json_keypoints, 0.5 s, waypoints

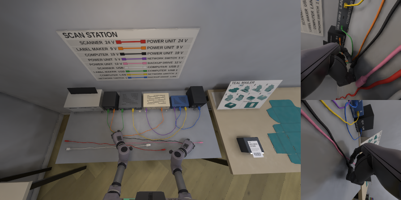R 207 -329 8, -15 -62 -77, 91 -38 13, 2, tips 16 34 107, 22 59 108, 5 43 73, -11 40 65, -27 37 59. L 284 302 4, 6 64 -77, -99 -7 -14, 6, tips 15 -31 108, 22 -61 108, 5 -44 74, -11 -40 66, -27 -37 59. Base. Head 0 66. Camera 219 0 934, 41 0 -91, 0 -100 0
{"right": {"points": [225.4, -254.7, 99.7, 197.5, -325.3, 6.1, 217.2, -333.6, 9.0], "thumb": [16.0, 34.4, 106.7], "index": [22.0, 58.5, 107.6], "middle": [5.0, 43.5, 73.4], "ring": [-11.4, 40.4, 65.0], "little": [-27.0, 37.3, 58.7]}, "left": {"points": [276.9, 226.1, 96.7, 270.9, 301.4, 2.6, 297.0, 303.3, 6.2], "thumb": [15.2, -30.7, 108.2], "index": [22.2, -60.9, 108.5], "middle": [5.0, -43.5, 74.2], "ring": [-11.3, -40.0, 65.9], "little": [-27.0, -37.2, 59.1]}, "base": [0.0, 0.0, 0.000], "head": [-0.002, 1.152]}

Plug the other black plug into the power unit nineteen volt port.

{"right": {"points": [227.0, -248.4, 94.3, 197.4, -318.3, 0.5, 220.5, -328.0, 3.9], "thumb": [15.3, 31.3, 107.9], "index": [22.0, 60.8, 109.5], "middle": [5.0, 43.4, 73.2], "ring": [-11.6, 40.4, 65.3], "little": [-27.0, 37.6, 58.6]}, "left": {"points": [275.0, 207.0, 93.0, 267.3, 281.8, -1.6, 295.2, 284.0, 2.1], "thumb": [14.9, -30.8, 108.4], "index": [22.1, -63.3, 109.7], "middle": [5.0, -43.6, 74.2], "ring": [-11.4, -39.7, 66.2], "little": [-27.1, -37.1, 59.1]}, "base": [0.0, 0.6, 0.000]}
